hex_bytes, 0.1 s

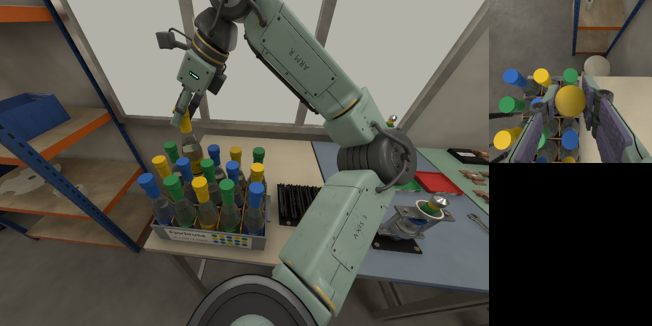R -151 175 361, -57 82 7, 11 0 99, 29. Base. Head 6 42. Camera 506, 0 67 74, 100 0 0

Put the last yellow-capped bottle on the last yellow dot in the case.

7D27FA849800800800FEE800800800800800
